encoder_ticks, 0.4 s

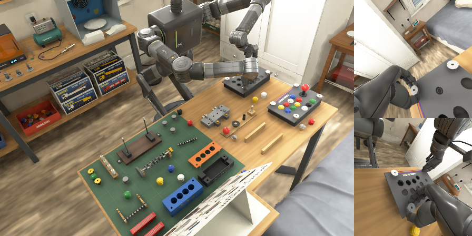R joints 93 7 -78 52 115 -89 -80, 542 23 864, 0 0 -100, -57 82 0, 19, tips 15 30 124, 24 63 125, 6 63 125, -10 40 65, -22 39 59. L joints 123 32 -120 117 94 -103 168, 416 217 864, 0 0 -100, 0 -100 0, 19, tips 15 -29 125, 24 -62 126, 6 -63 126, -10 -40 66, -21 -39 59. Torso joints 194. Base. Camera 1192 -866 1735, -59 40 -70, 63 77 -10
3102,2133,1159,2637,3355,1034,1134,19,15,30,124,24,63,125,6,63,125,-10,40,65,-22,39,59,3444,2407,684,3379,3119,878,3964,19,15,-29,125,24,-62,126,6,-63,126,-10,-40,66,-21,-39,59,194,0,0,2048

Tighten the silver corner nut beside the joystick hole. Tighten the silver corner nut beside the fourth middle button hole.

3091,2232,1150,2820,3298,1212,1427,3,16,41,122,23,56,123,6,57,123,-10,40,60,-20,40,55,3479,2446,660,3481,2984,934,3787,2,16,-44,121,23,-57,124,5,-56,123,-10,-40,60,-20,-39,55,194,0,0,2048
